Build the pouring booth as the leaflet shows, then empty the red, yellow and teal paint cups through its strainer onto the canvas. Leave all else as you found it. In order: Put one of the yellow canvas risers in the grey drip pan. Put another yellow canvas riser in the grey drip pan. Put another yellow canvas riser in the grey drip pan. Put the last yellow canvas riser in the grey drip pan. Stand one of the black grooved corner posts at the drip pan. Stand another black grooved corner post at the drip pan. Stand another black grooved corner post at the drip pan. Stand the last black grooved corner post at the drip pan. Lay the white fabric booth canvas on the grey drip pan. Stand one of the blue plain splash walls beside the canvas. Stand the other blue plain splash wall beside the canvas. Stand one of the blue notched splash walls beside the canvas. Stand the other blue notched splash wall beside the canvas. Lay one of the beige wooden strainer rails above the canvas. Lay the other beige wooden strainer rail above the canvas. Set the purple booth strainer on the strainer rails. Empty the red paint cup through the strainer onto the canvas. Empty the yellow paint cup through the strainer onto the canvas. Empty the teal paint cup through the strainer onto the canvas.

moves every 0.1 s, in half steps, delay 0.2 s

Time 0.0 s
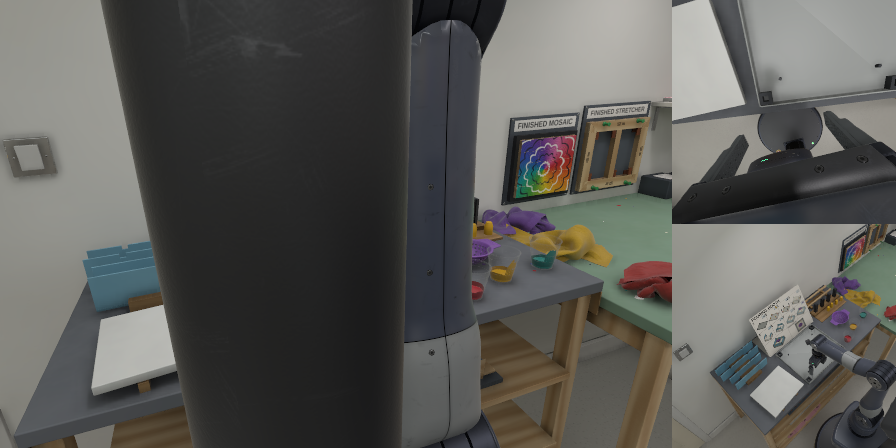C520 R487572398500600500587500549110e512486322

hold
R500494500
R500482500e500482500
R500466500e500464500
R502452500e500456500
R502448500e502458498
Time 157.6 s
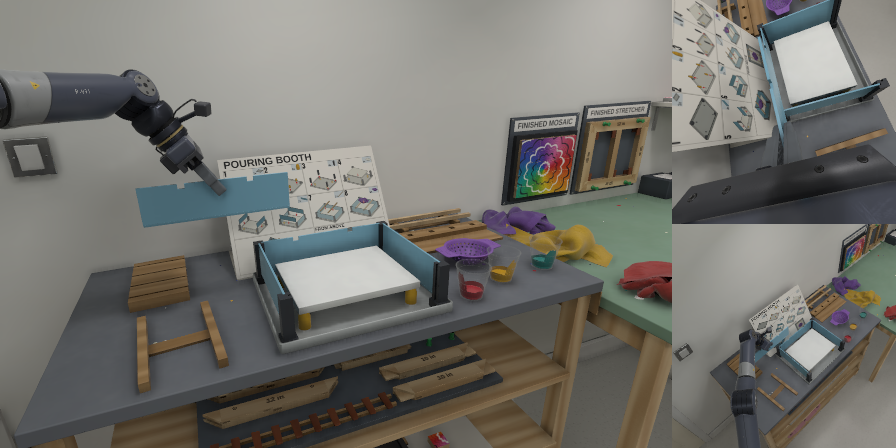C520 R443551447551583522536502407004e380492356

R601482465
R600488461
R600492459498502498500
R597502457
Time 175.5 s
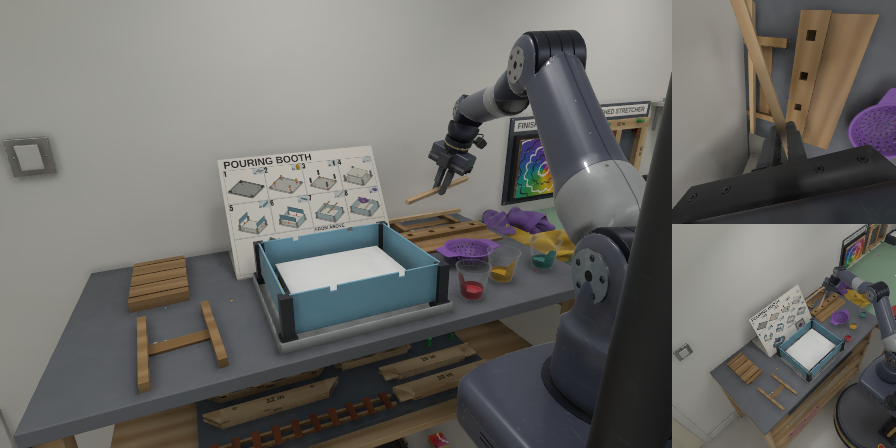C520 R568575518477594524569534435011e584494423

R435510415500464500500
R429518417500466498500
R425520416498466498500
R423518416498466500500
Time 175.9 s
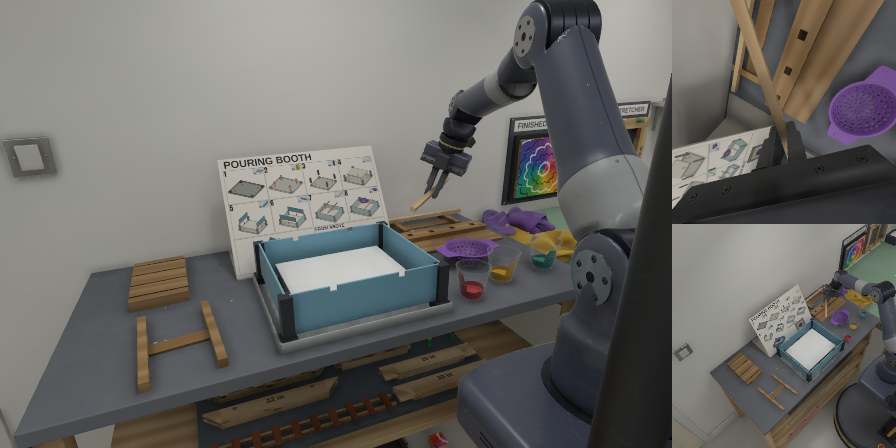C520 R557574501471594517584533457011e581485413

R422514418500468500500
R420512421500470500500
R416508421500472500500
R417506423498474500500
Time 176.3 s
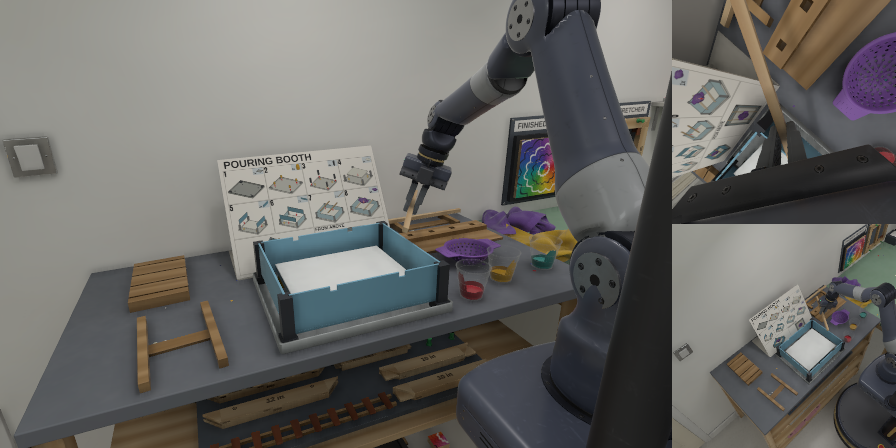C520 R541578483469595508592532479011e575480406

R415502426498474500500
R413502426500474500500
R413498428500474500500
R414498430498476500500
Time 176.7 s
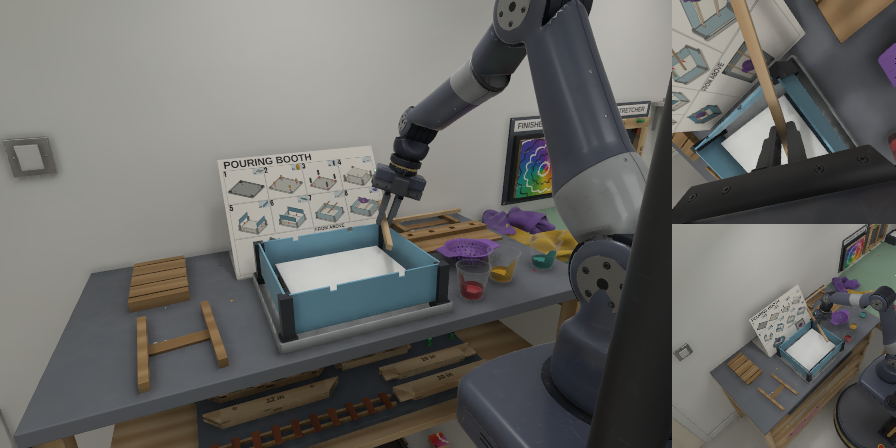C520 R522580467468595501595532499011e568478400

R414498430498476500500
R413498428500476500500
R416498432500476500500
R421500437500478500500
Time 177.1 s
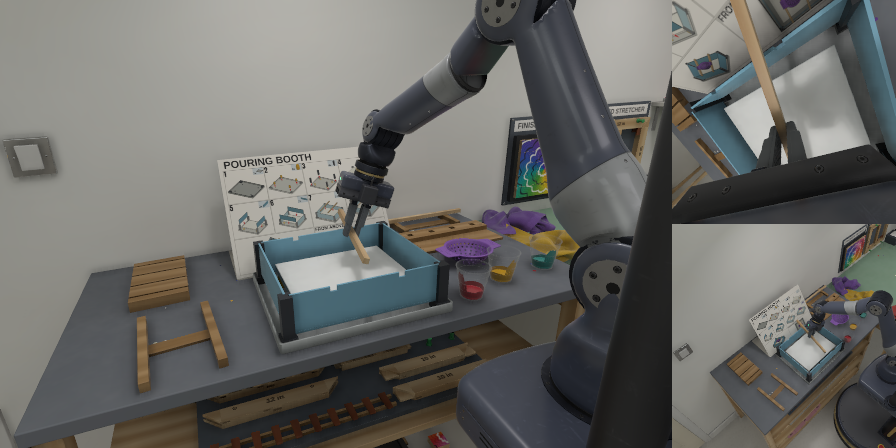C520 R502580451469595495594531516011e560478395

R444512455498484500500
R470524472498490500500
R489518488
hold
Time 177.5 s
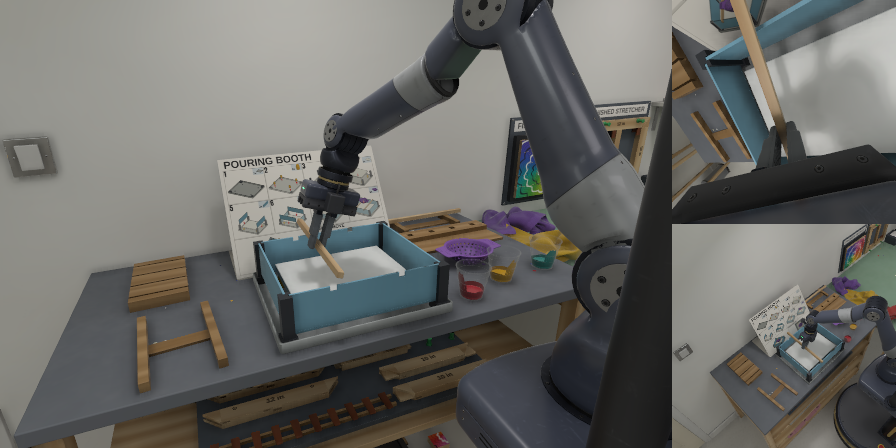C520 R486581438471595490590530531011e552480392

hold
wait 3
R504498501
hold
hold
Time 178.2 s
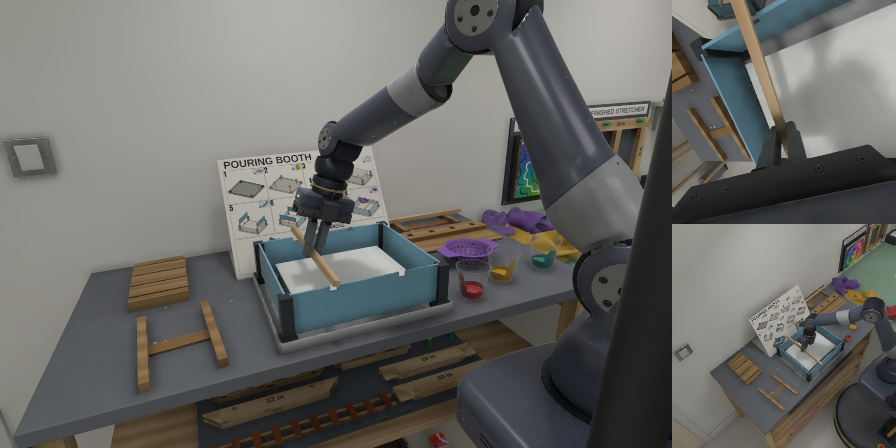C520 R484583437471595490590531532011e550480392

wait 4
R502500500503500504500
R502502500505498505500
hold
hold
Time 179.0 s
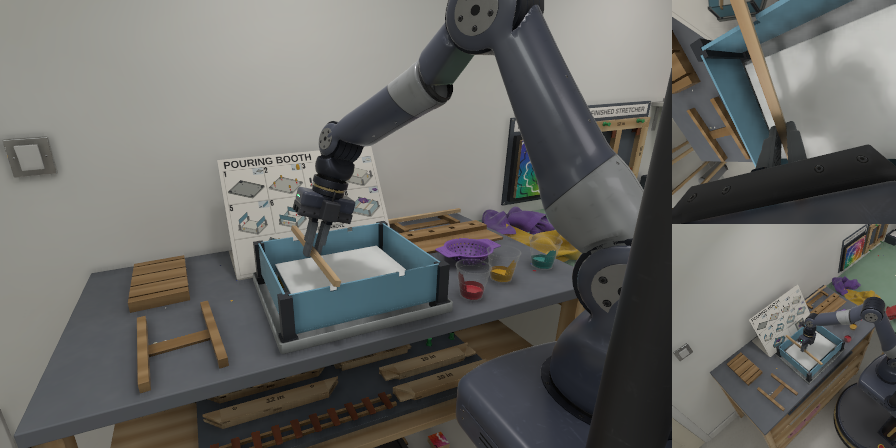C520 R484584437470595490589531533011e551480392

R502498500500500502500
hold
R502498500
hold
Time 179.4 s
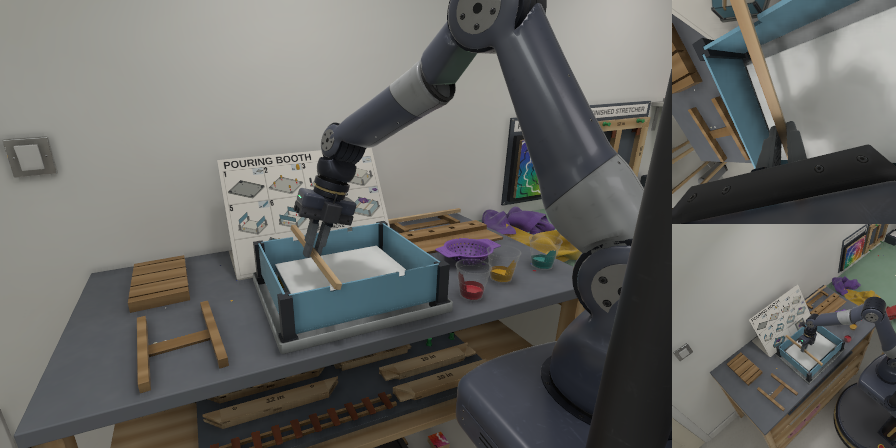C520 R484584437469595491588532534011e551480392

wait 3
R502502498498500500500
R502506498494500499500
R502508500
R502506500
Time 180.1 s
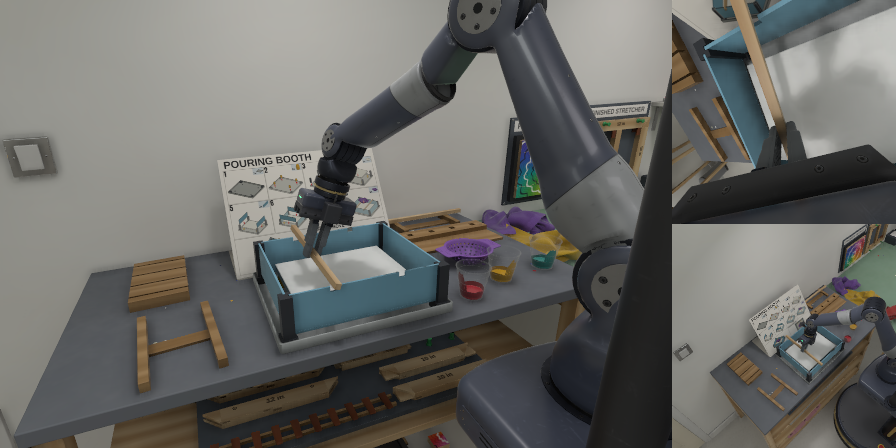C520 R484584437469595491588533534011e551480392

R502502500
R504500499
R506498501502500498500
R506498501503500493500
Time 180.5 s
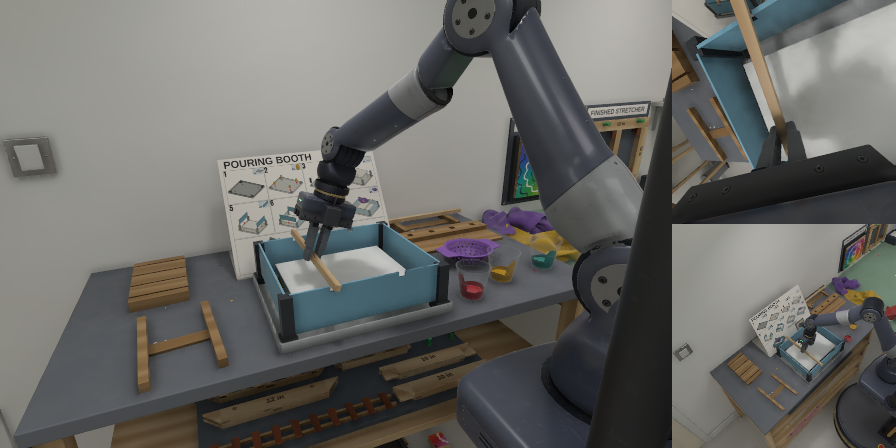C520 R484586437469594489589533533011e550481393

R504502501507500482500
R504508501510500471500
R504510499513500465500
R504510499513500467500
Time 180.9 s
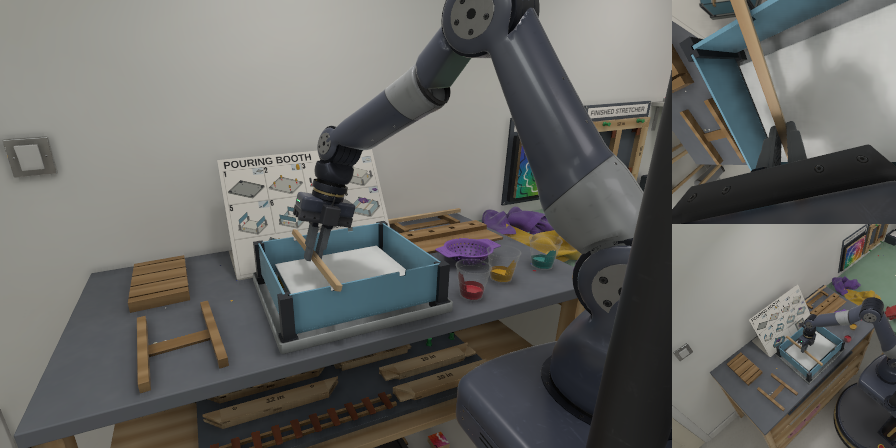C520 R485586437476597491591526533011e549482393

R504506499510500480500
hold
hold
hold
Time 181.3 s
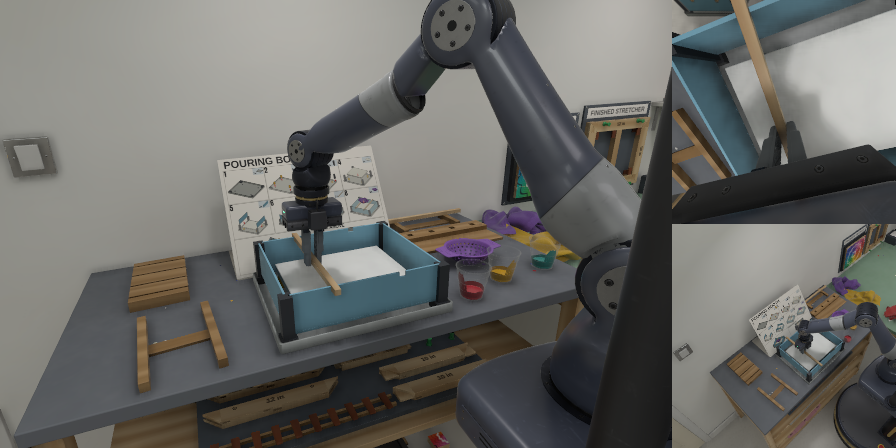C520 R485588437498600499594502535011e542485392

R502500502500500500515
hold
hold
hold
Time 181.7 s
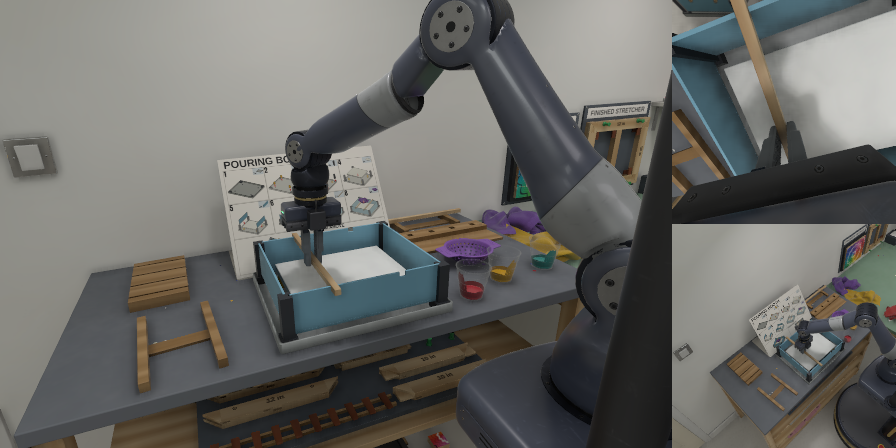C520 R485588437498600500594502534016e542485392

hold
hold
R504484499
R506460501500498500500
R518448519502492500497
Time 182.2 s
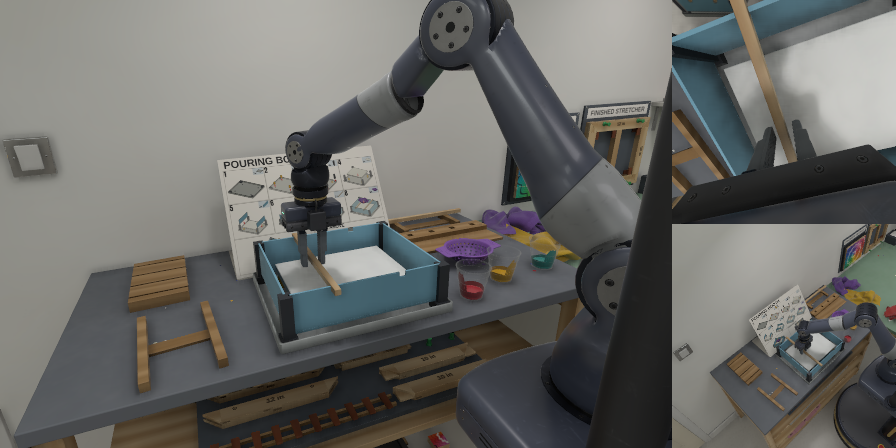C520 R485588438498600499594502534026e542485392

R536454548506482499500
R554470571509472496500
R562486583511468494500
R565496588513466493500
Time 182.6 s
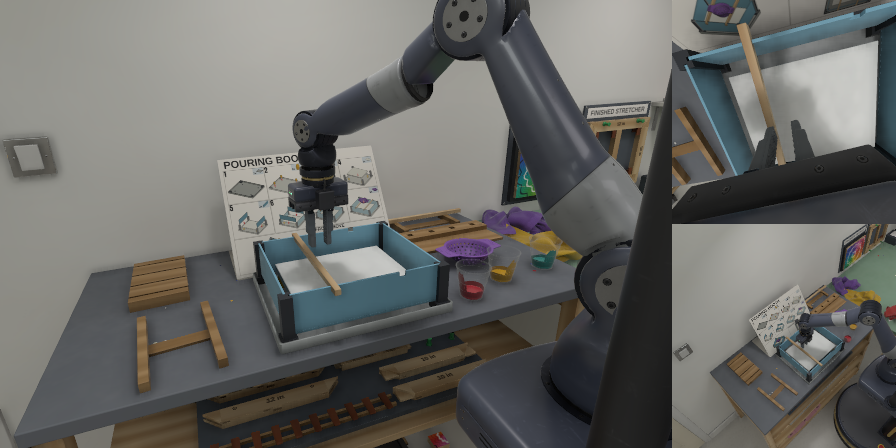C520 R490579445499600502590500543023e546482391

R568498590513464495500
R567498588513464495500
R565498588513466495500
R565498588513466493500
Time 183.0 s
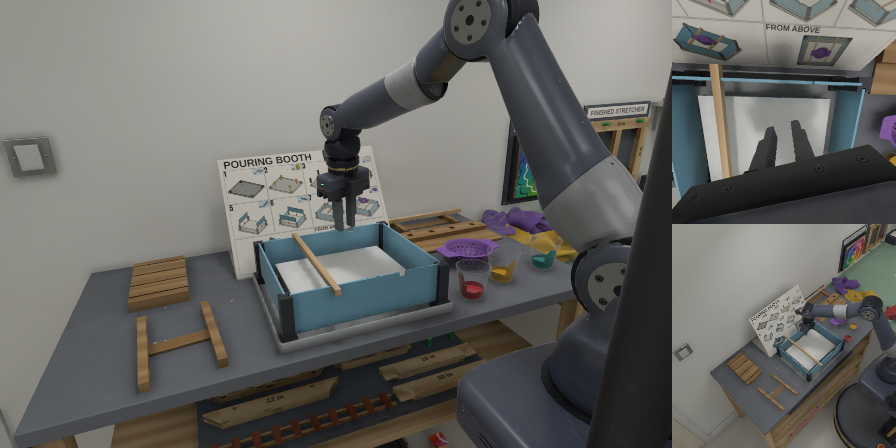C520 R504578464501599511575492565023e551482397

R565498588513466493500
R563500585511466496500
R557498578511468496500
R553498569511472496500
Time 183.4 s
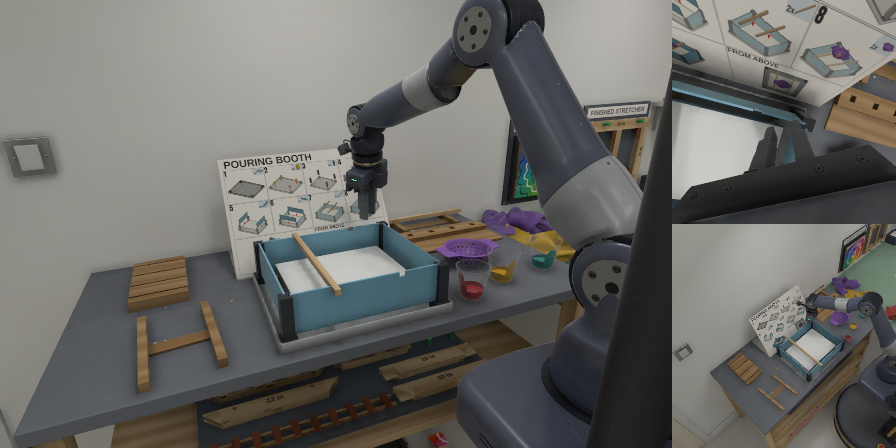C520 R518578483501598520556483581023e556485404

R546498562509476496500
R548502565509474496500
R555508576511470496500
R563514585513468495500
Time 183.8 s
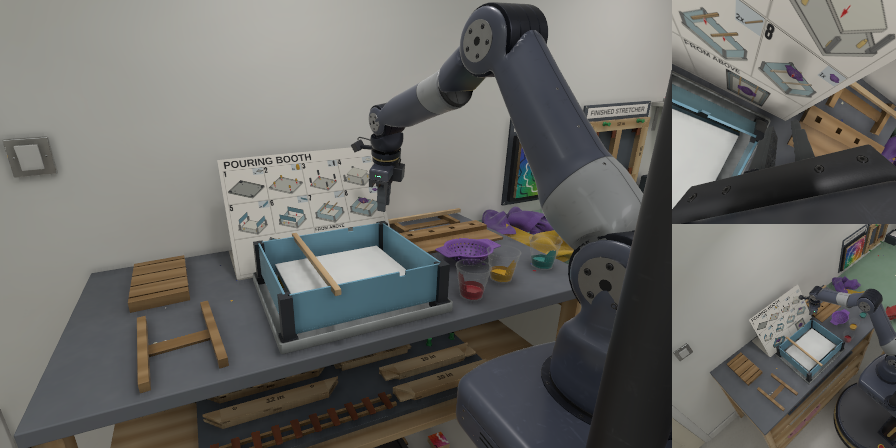C520 R529578498499596527537475590023e561487410

R563520587513466493500
R563526585513466493500
R560530583513466495500
R558536580511468496500
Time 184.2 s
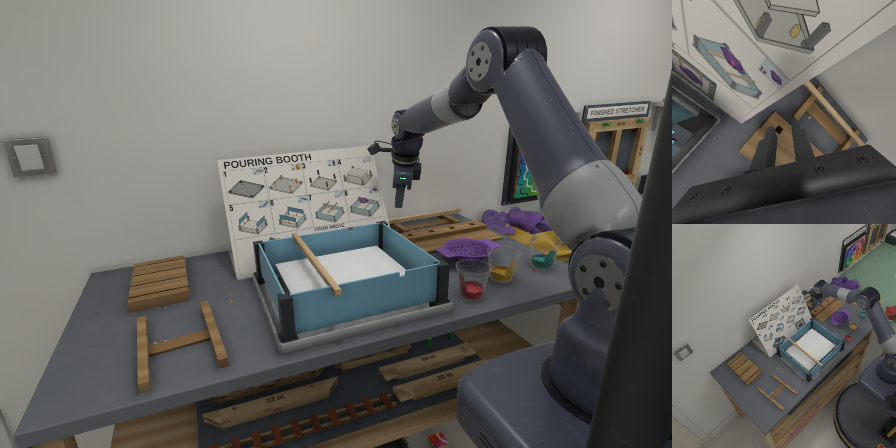C520 R542582517496594534513466593023e566494420

R557540578511468496500
R557542576511468496500
R557542576511470496500
R549538567511472496500
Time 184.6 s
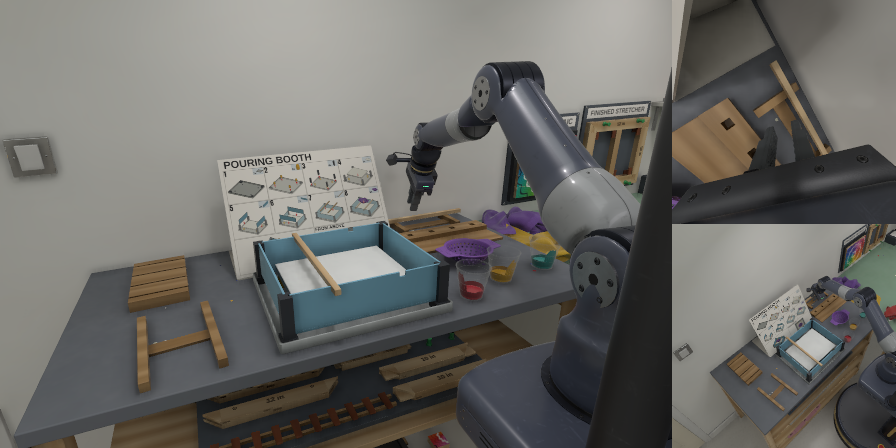C520 R555591535489591540489459591023e573506431

R537530551509478496500
R523518532506486499500
R509506512
R502498502502500500500
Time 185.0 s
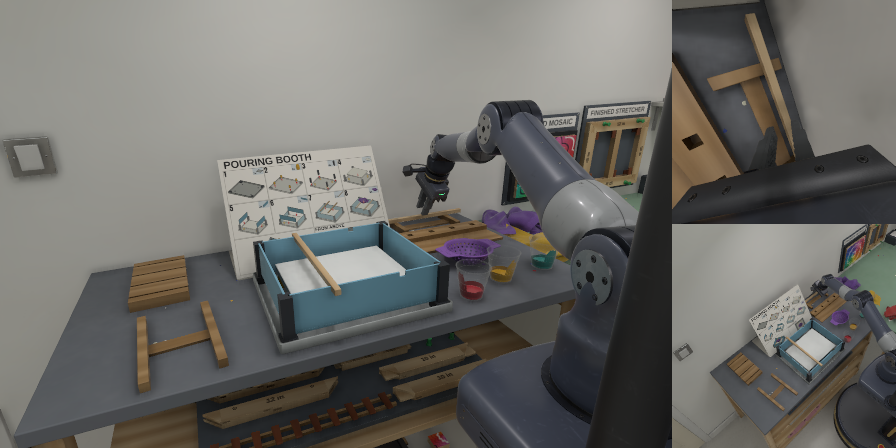C520 R564599548484589543471454584023e579523441

hold
hold
R497514507
R493528514
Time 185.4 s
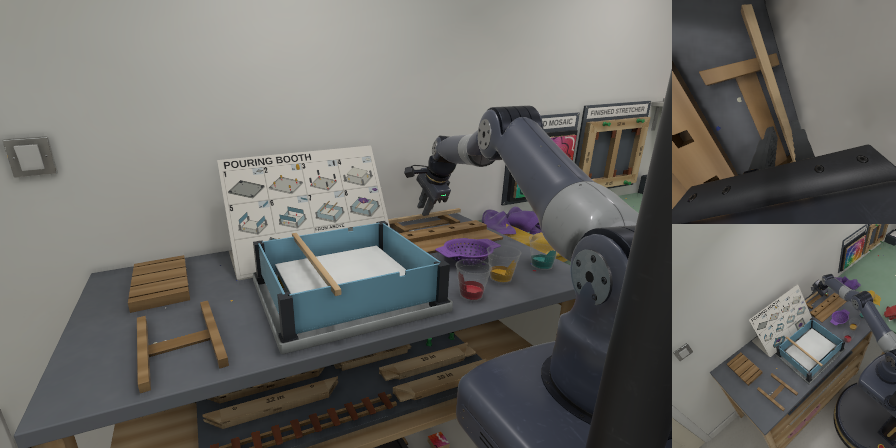C520 R565599549484588544470453583023e580525442

R493534516
R495526513
R497516507
hold
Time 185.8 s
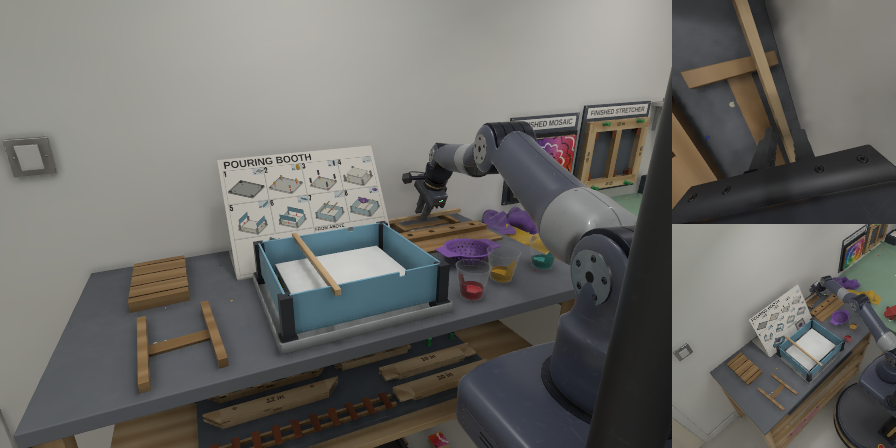C520 R564605552484589544470453583023e579532444

hold
R500498498500500500477
hold
hold
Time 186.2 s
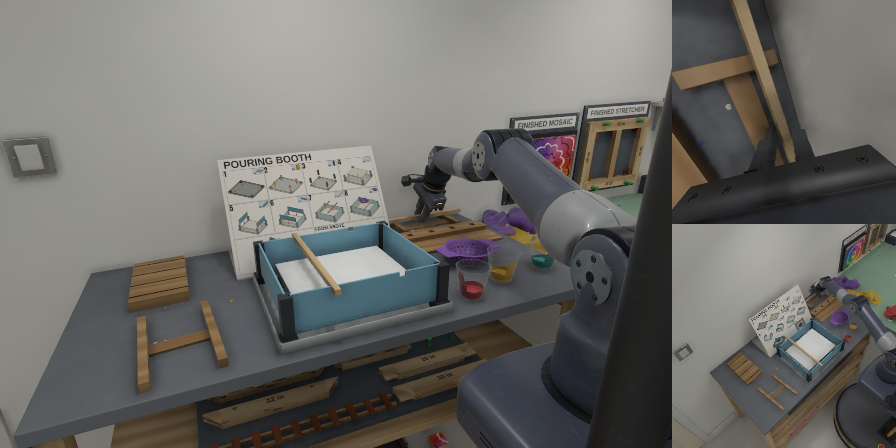C520 R563606553484588544470453583023e579536445

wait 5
R500498498
hold
hold
R500498498
hold
R502494498
R507474494502502500500
R518450490502506500500
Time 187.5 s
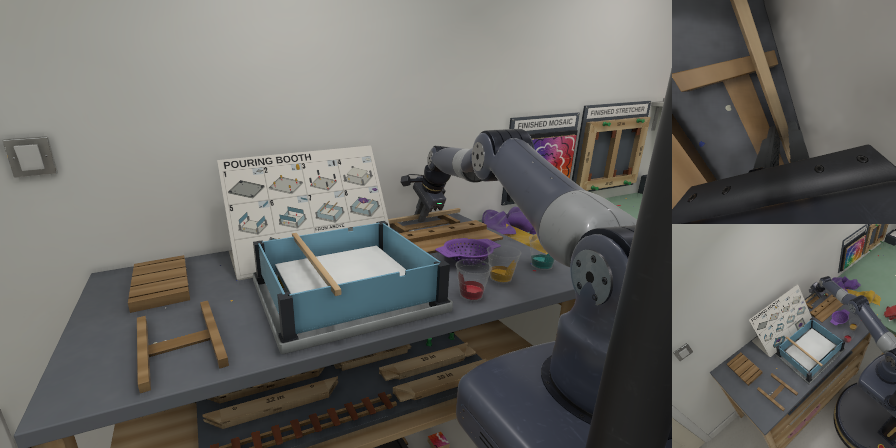C520 R563606553484589544470453583015e579536445

R544434476504518497500
R570434463505530497500
R581432457507536496500
R578436455507536496500
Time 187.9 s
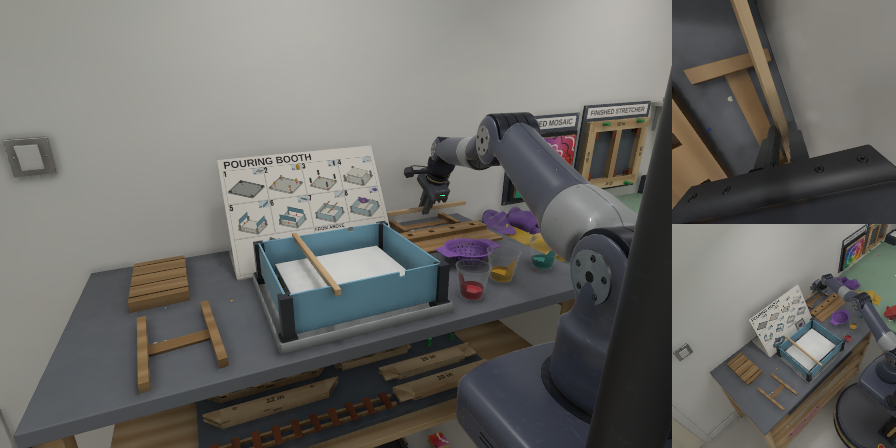C520 R568598551488588546475452584015e580525442

R571436448505536497500
R561436440505536497500
R537440425507534496500
R513448414505532495500
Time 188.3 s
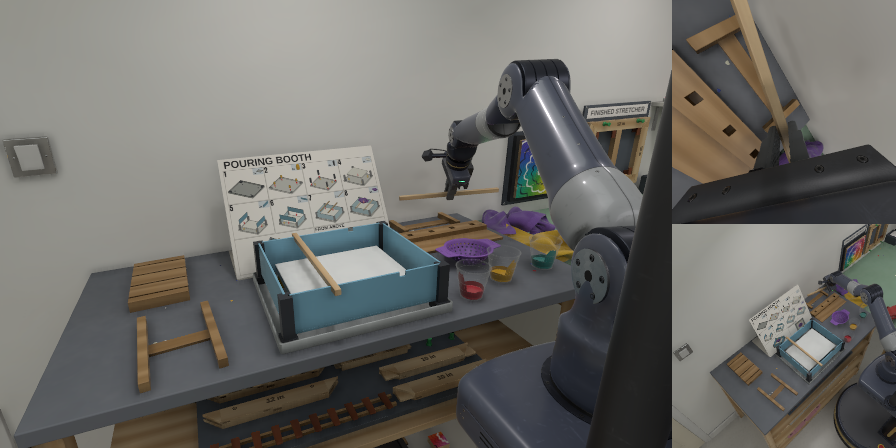C520 R584584541503585552497448585015e584504431

R484460405505528497500
R464474405504524497500
R450482406502518498500
R444484409502516498500
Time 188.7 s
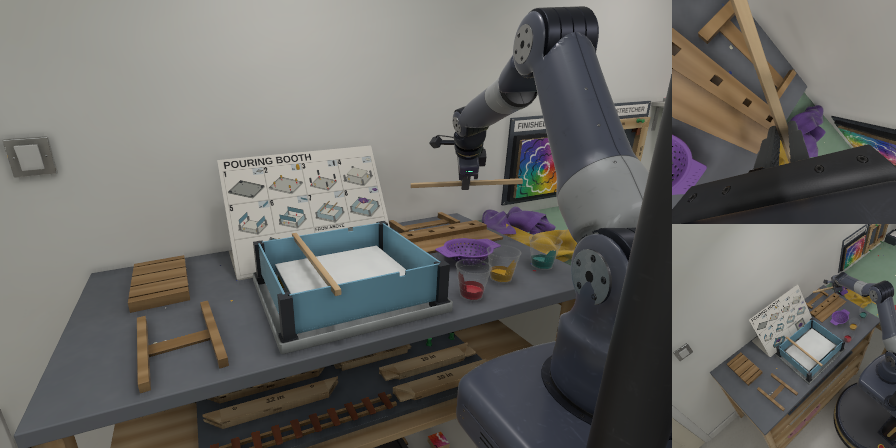C520 R588573523518582554516443581015e582487415

R443486412502516500500
R440488410502516500500
R442488410502516498500
R442486410502516498500
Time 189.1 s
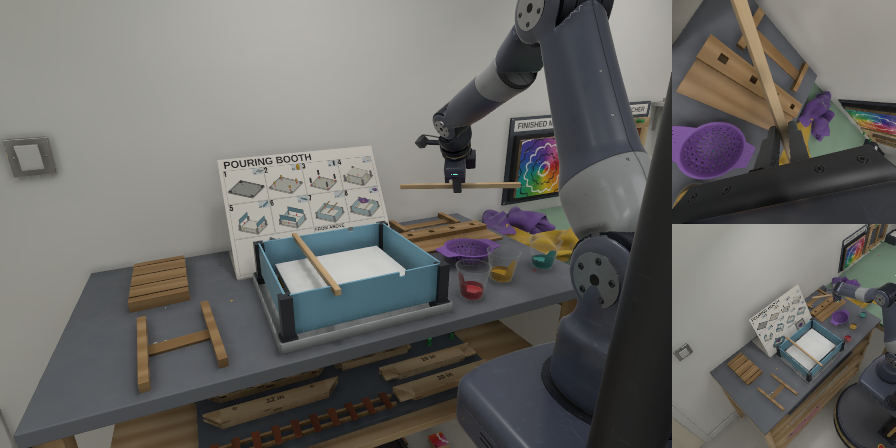C520 R576569504526581553525441577015e576477401

R443486412502516500500
R443488412502514500500
R442488410502514500500
R440488410502516500500
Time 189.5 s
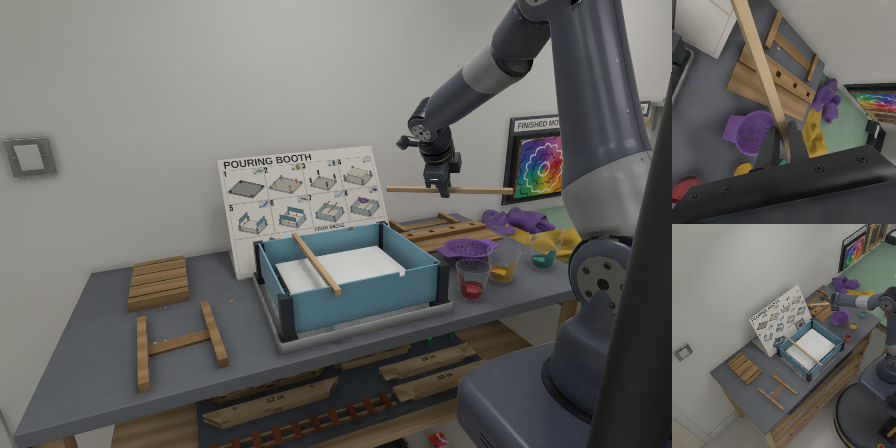C520 R563566484533579552533439572015e572472389

R441488412502518498500
R439490415502518498500
R435500422504524499500
R429512433506530499500
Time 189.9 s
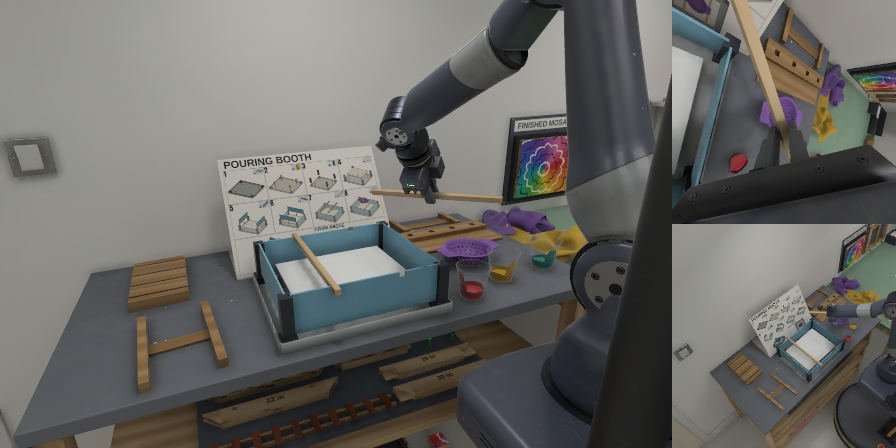C520 R551563465540577549540437566015e569470380

R431524453505534497500
R435532473505536497500
R440540488505536497500
R444542495505536497500
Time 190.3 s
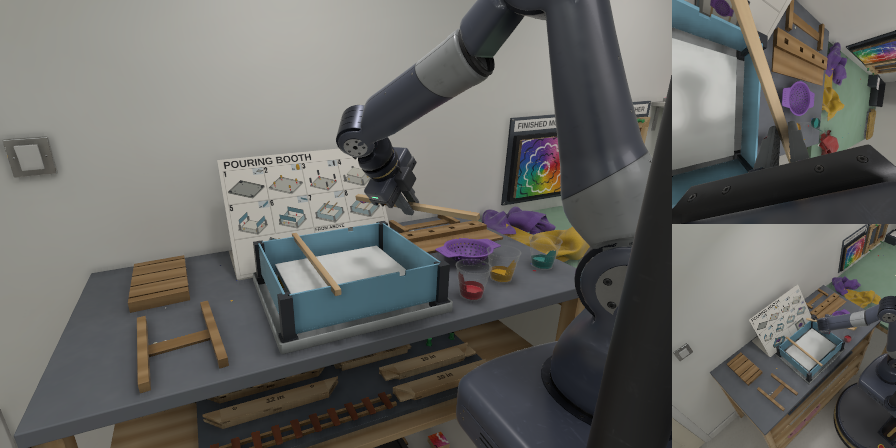C520 R536565451551574544552433553015e558472380

R447542499506536499500
R451540500506534499500
R465542501506524499500
R482540500504514499500
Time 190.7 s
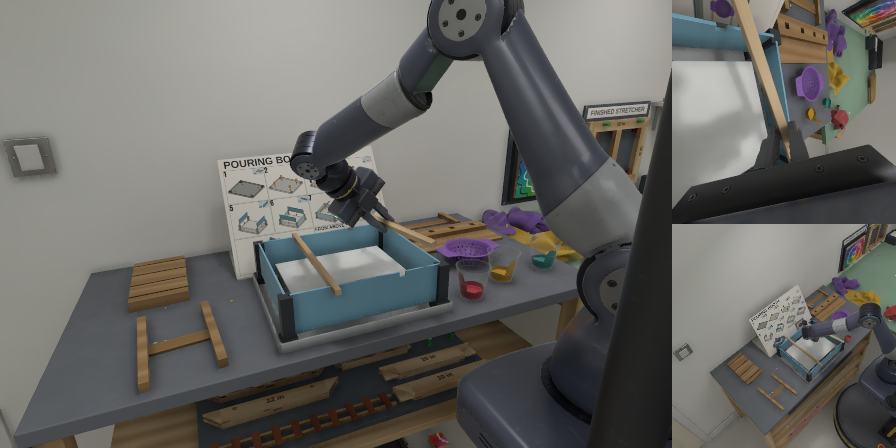C520 R523574449564571531562429534015e542484389

R496524499
hold
hold
hold
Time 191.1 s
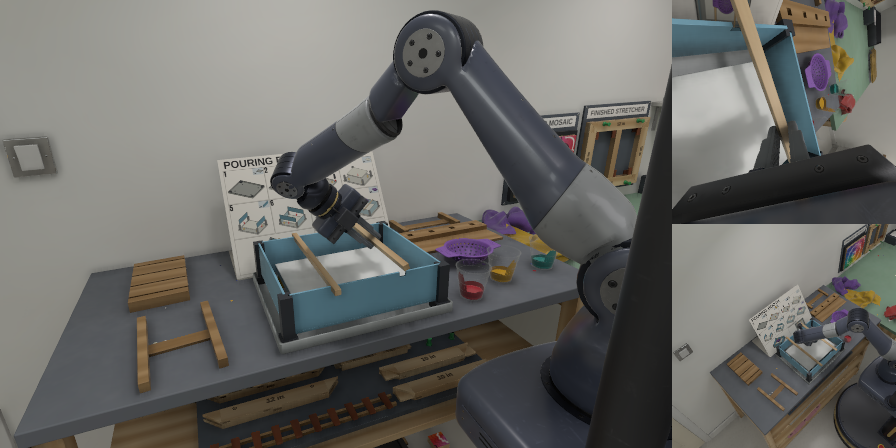C520 R518582449568569524565428524015e534492394

hold
R502498500
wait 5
R506502501
R506506501500500502500
R506508501
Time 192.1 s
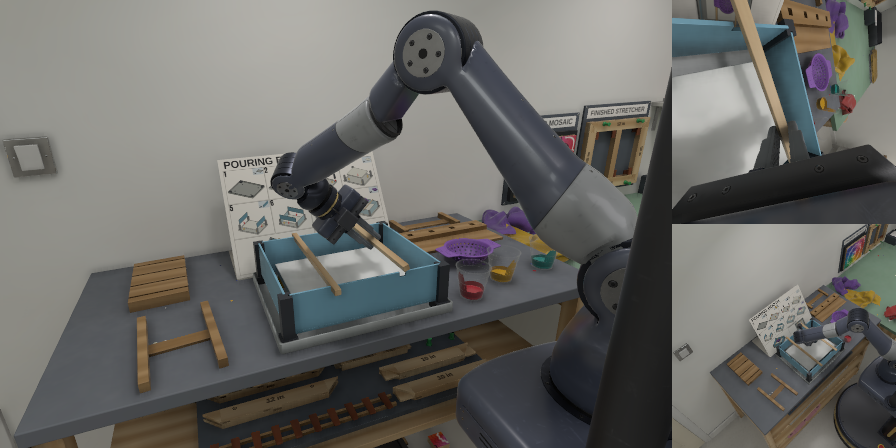C520 R518582449568569525565428524015e534492394

R504506499
R502506500
R500506500
R500504498
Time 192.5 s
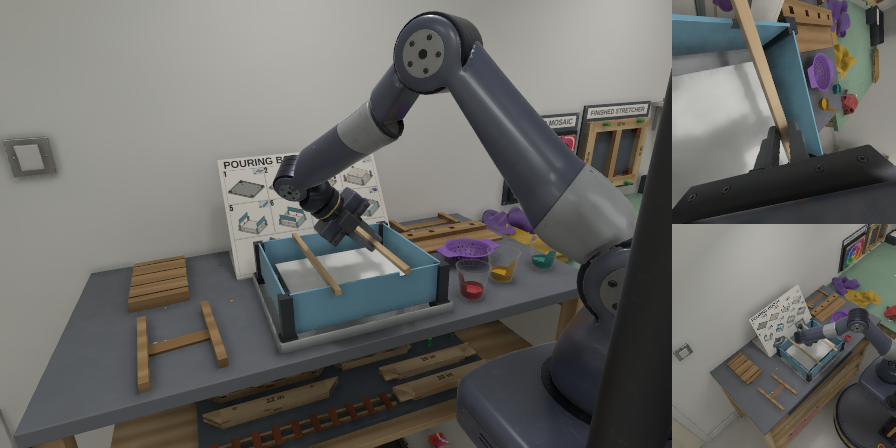C520 R518584449567570525566428524015e534492394

hold
R500500498499500504500
R500500498496500509500
R502502498492500518500
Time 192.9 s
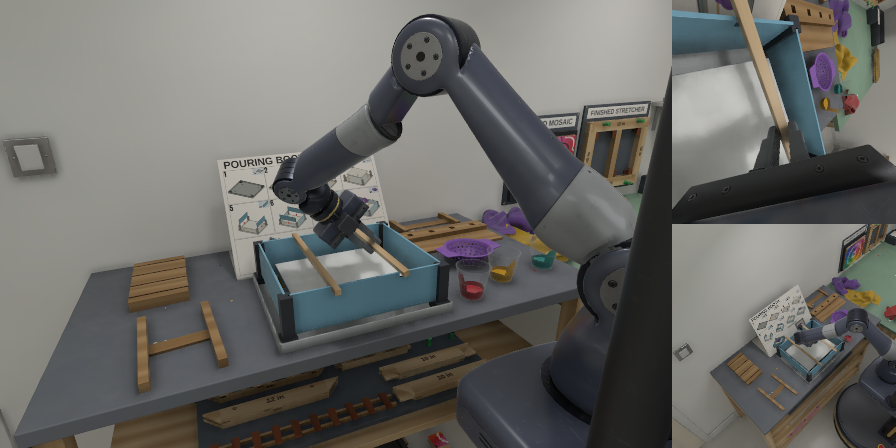C520 R518585449567570525566428524015e533493394

R502506500490500529500
R502510500489500535500
R502514500489500535500
R504514499492500522500
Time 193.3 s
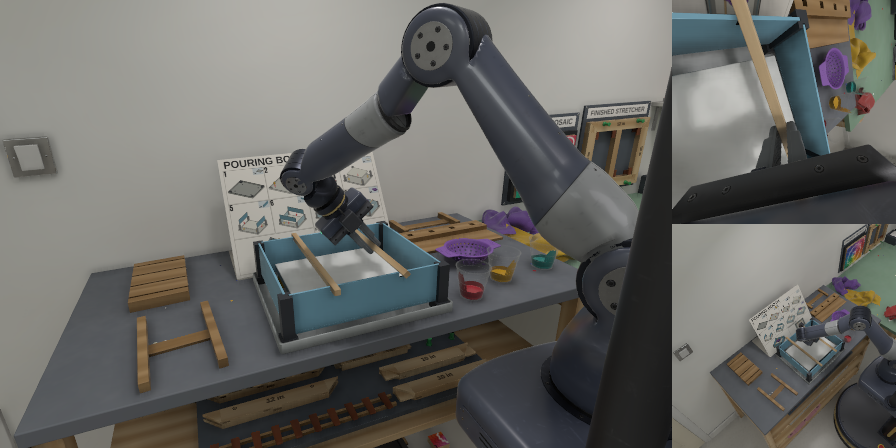C520 R518585449557579521574439528011e538489394

R504514499
hold
hold
R506498499
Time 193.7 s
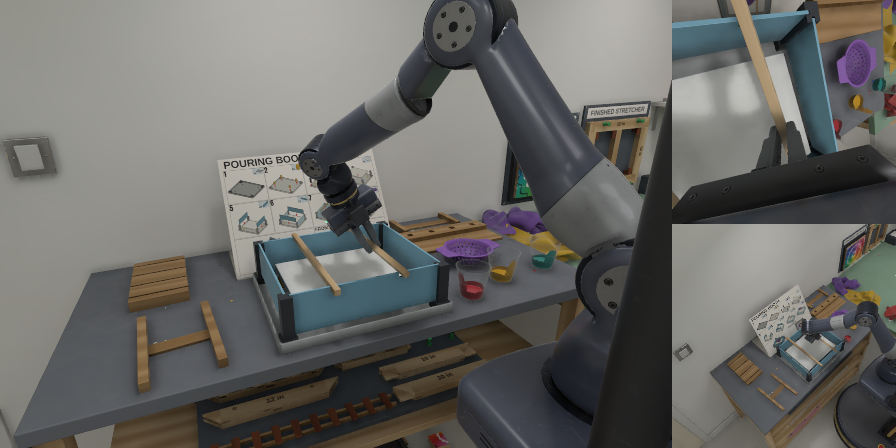C520 R517586449544588517583453530011e543485393

R506484499500500500500
R506480501504500489500
R504486501508500478500
R504492501510500471500
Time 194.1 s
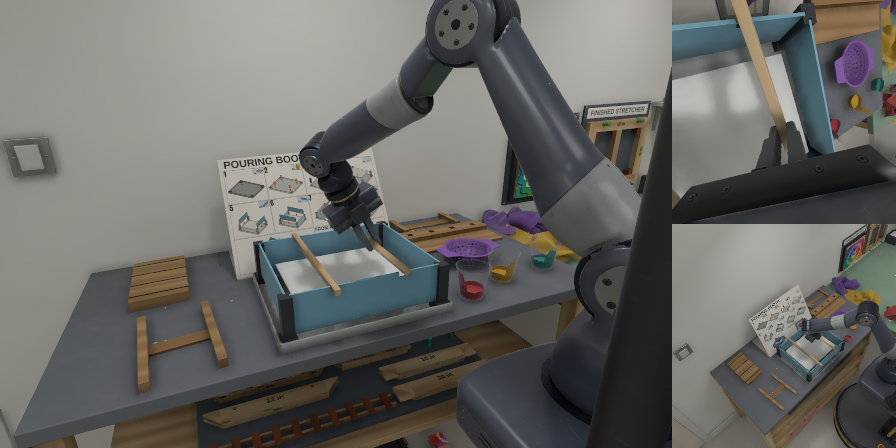C520 R518584449544588517583452530011e544484393

R504494499512500469500
R504496499511500473500
R504496499506500480500
R504496501504500489500
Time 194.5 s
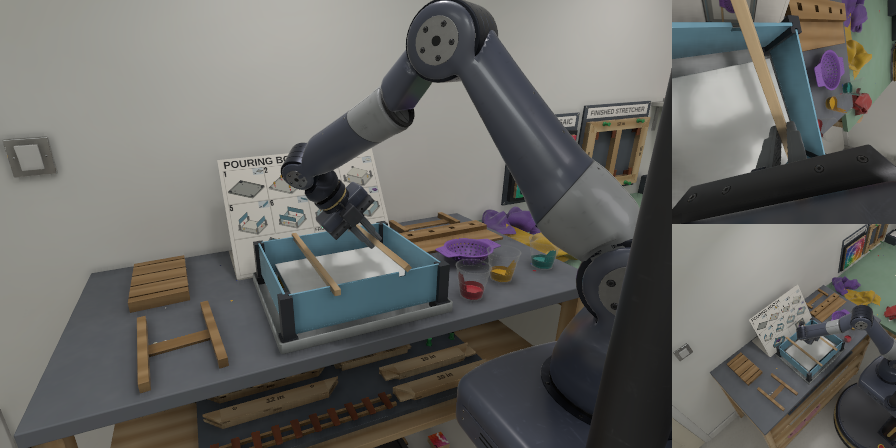C520 R518582449562575523571434526011e538488393

R502498500
hold
hold
hold
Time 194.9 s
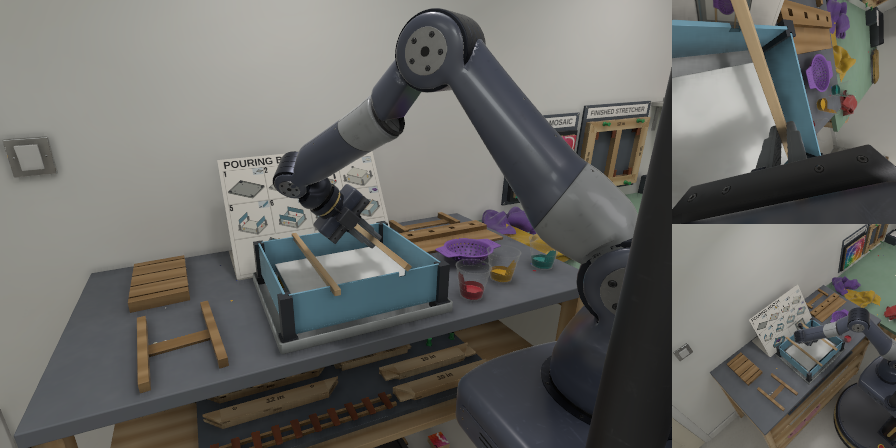C520 R518582450567570525566429524011e535491394

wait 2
R502500500496500511500
R502500500492500522500
R502498498490500529500
R502498498487500533500
R500498498487500537500
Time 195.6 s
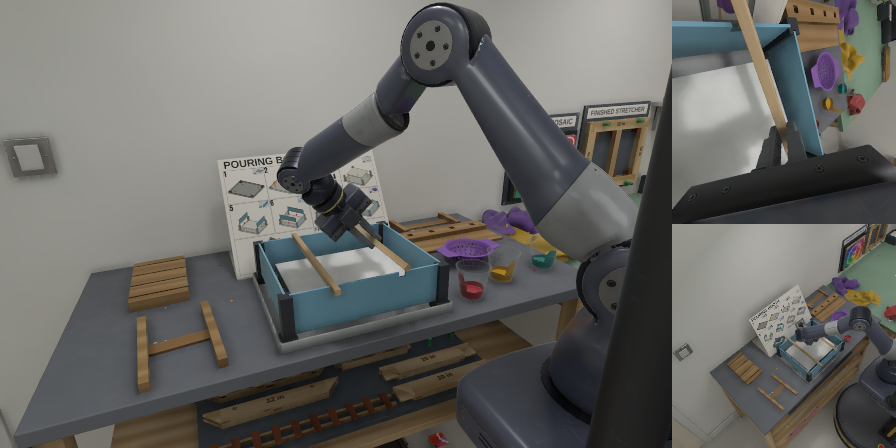C520 R518582450561576523571435526011e537489393

R500498498489500537500
R500498498490500531500
R500496498490500522500
R500498500494500511500
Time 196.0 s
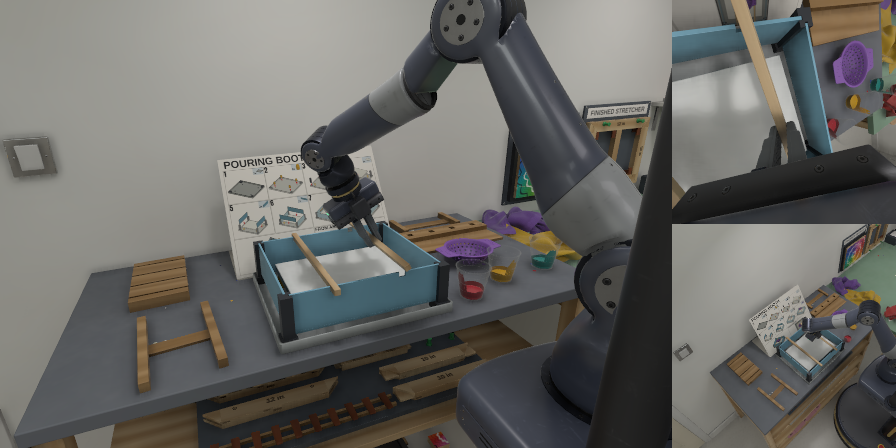C520 R518582449539591516585458531011e547482392

R502498500
hold
hold
hold
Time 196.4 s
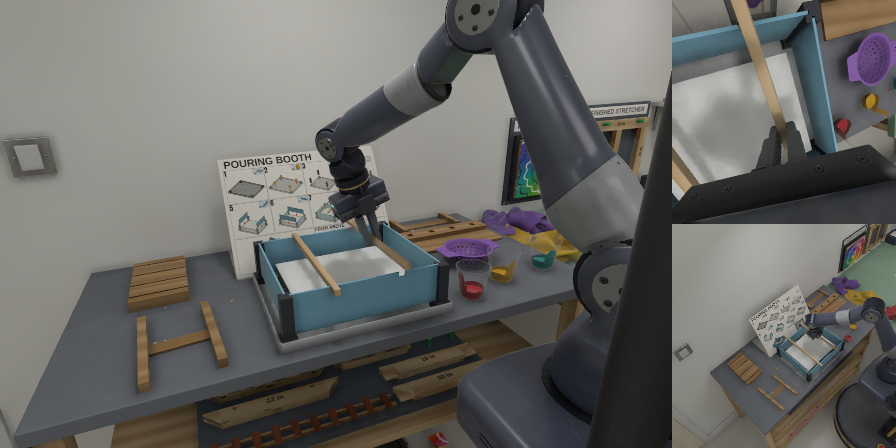C520 R517582449530595511589468533011e550480392

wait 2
R502508500500500502500
R502516498
R502514498500500502500
R500508500
R500502500
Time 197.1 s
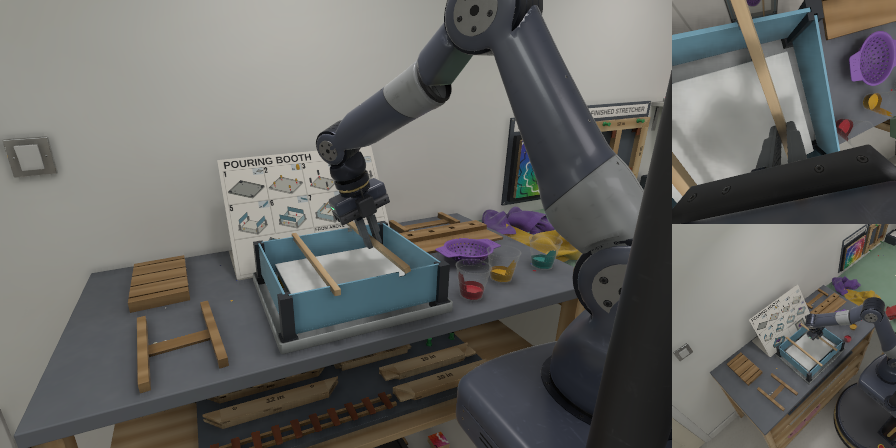C520 R517584449529595511589469532011e550481392

R500500498
R499500496498500502500
R500500498498500509500
R500502500494500520500
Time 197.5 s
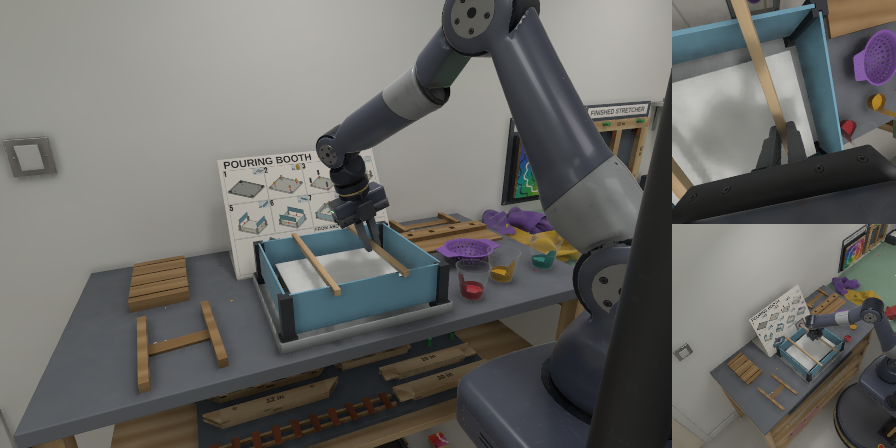C520 R517585449529595512589469533011e549481393

R502506500490500529500
R502508500487500535500
R502508500489500535500
R502506500492500522500
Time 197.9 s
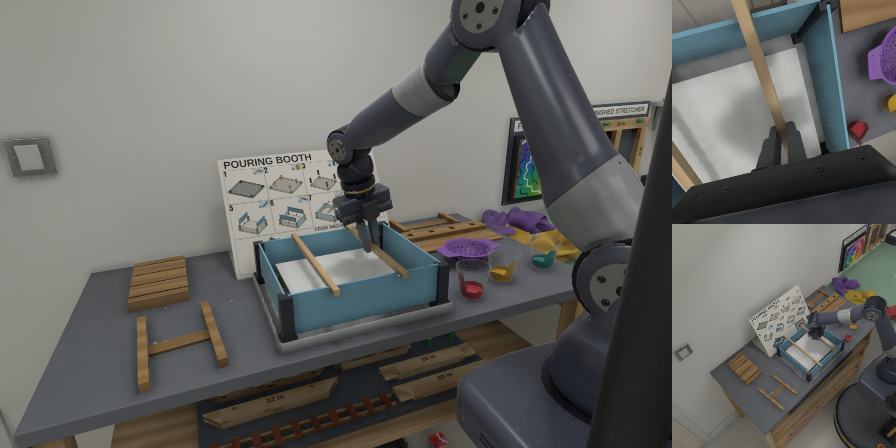C520 R516586449516598507593483534011e553479393

hold
R502500498
hold
R502500498500500500515
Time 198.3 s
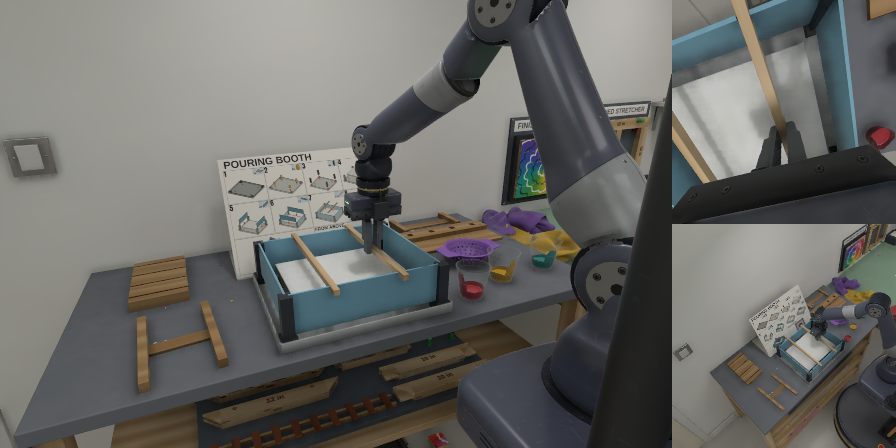C520 R516588449499600501594501534011e558478394

hold
R502500500
hold
R502494500
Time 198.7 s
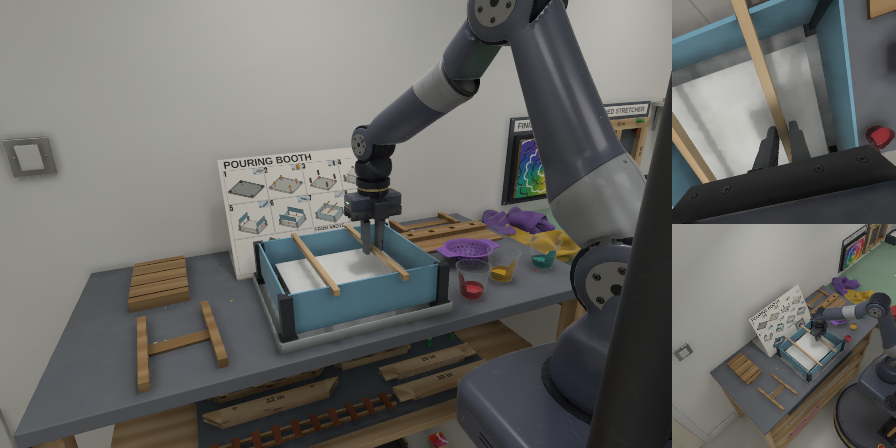C520 R516588449499600501594501534021e558478394

R504474499500502498500
R507452503500504498500
R522450516499516496500
R539460529496526493500
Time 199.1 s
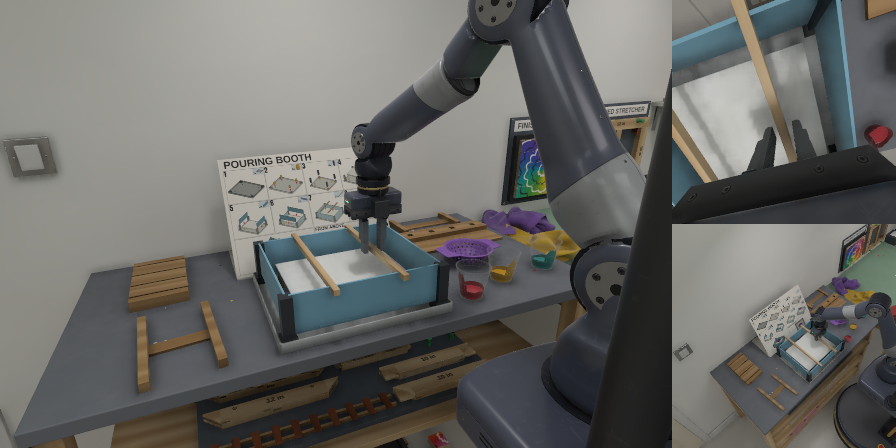C520 R517586449500600501594500533026e558477393

R548478535494532491500
R549492537494536491500
R549498539496536491500
R549500537496534489500
